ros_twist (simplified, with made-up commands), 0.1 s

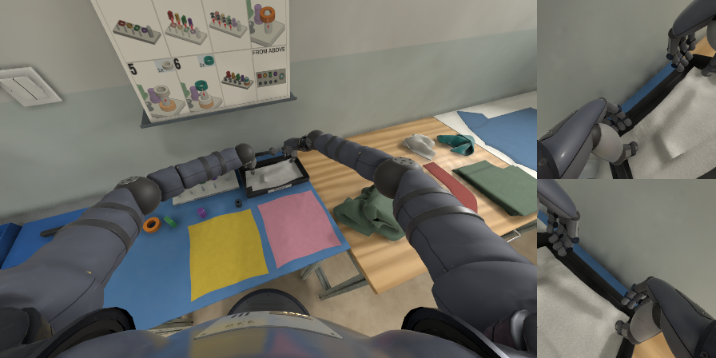R 735 -96 48, 6 7 -100, 87 49 9, 30, tips 15 25 124, 21 69 125, 4 69 125, -12 69 122, -27 72 109. L 664 73 46, 0 -5 -100, -99 -16 0, 30, tips 15 -24 124, 21 -69 125, 4 -69 126, -13 -70 122, -28 -71 109. Base. Head 0 52. Camera 126 0 660, 62 0 -79, 0 -100 0

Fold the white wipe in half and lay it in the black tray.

right_twist: {linear: {x: -0.029, y: -0.012, z: 0.080}, angular: {x: 0.00, y: 0.00, z: 0.00}}
right_gripper: {position: 0.030}
right_thumb: {thumb_x: 0.000, thumb_y: 0.000, thumb_z: 0.000}
right_index: {index_x: 0.000, index_y: 0.000, index_z: 0.000}
right_middle: {middle_x: 0.000, middle_y: 0.000, middle_z: 0.000}
right_ring: {ring_x: 0.000, ring_y: 0.000, ring_z: 0.000}
right_little: {little_x: 0.000, little_y: 0.000, little_z: 0.000}
left_twist: {linear: {x: -0.020, y: 0.004, z: 0.085}, angular: {x: 0.08, y: -0.09, z: 0.00}}
left_gripper: {position: 0.031}
left_thumb: {thumb_x: 0.000, thumb_y: 0.000, thumb_z: 0.000}
left_index: {index_x: 0.000, index_y: 0.000, index_z: 0.000}
left_middle: {middle_x: 0.000, middle_y: 0.000, middle_z: 0.000}
left_ring: {ring_x: 0.000, ring_y: 0.000, ring_z: 0.000}
left_little: {little_x: 0.000, little_y: 0.000, little_z: 0.000}
cmd_vel: {linear: {x: 0.000, y: 0.000}, angular: {z: 0.00}}
head: {pan: 0.00, tilt: 0.00}
